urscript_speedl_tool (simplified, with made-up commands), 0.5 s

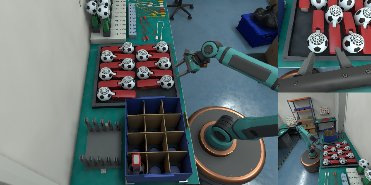R 221 887 741, -62 78 4, -20 -22 96, 54. Base. Camera 1014, 0 83 55, 100 0 0

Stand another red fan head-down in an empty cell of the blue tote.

speedl(in_tool([-0.058, 0.062, 0.017, 0.11, -0.03, 0.38]), a=5)
rq_move(129)
set_base([0.000, 0.000, 0.000])
